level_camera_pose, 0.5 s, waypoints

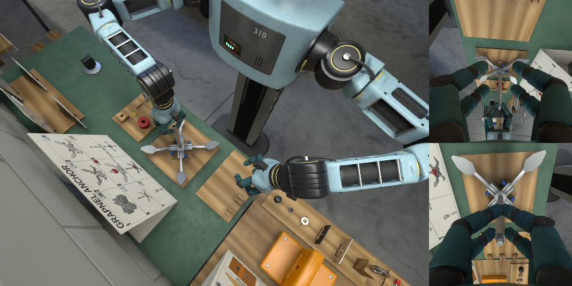R -127 640 331, 0 100 -1, 68 0 74, 0, tips 19 -3 130, 19 7 131, -19 12 130, -19 -14 130. L 112 605 156, -38 89 27, -58 0 -81, 30, tips 18 23 131, 19 -23 131, -19 -24 131, -19 23 131. Base. Camera 843, 3 92 38, 100 -3 0
R468660333500600499568500574000t500500500i500500500m500500500r500500500 L528651289462589527442500419030t500500500i500500500m500500500r500500500 B500500500

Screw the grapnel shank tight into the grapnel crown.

R473660334500600500595500468000t500519489i500472481m500471482r500529483
